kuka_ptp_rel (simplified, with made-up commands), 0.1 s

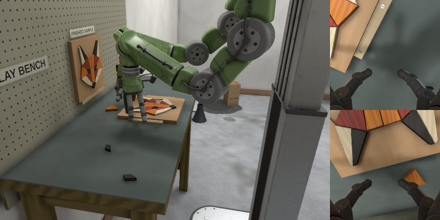R joints -9 12 25 70 128 137 60, 543 -130 57, -1 -1 -100, 24 97 -1, 126, tips 18 -98 131, 18 104 128, -18 31 147, -18 -33 147. L joints -18 -4 27 91 117 152 74, 444 77 65, -1 -2 -100, -50 87 -1, 126, tips 18 99 130, 18 -103 128, -18 -31 147, -18 31 147. Torso joints 796. Base. Camera 142 895 449, 20 -90 -39, -98 -22 0

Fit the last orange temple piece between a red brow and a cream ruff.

R: PTP_REL {A1 -1.39, A2 4.12, A3 -2.48, A4 -3.24, A5 1.82, A6 -2.77, A7 3.22}
L: PTP_REL {A1 3.00, A2 1.11, A3 -1.92, A4 0.91, A5 -0.47, A6 0.16, A7 8.07}
L: SET_thumb({thumb_x 0.0, thumb_y -1.3, thumb_z 0.8})
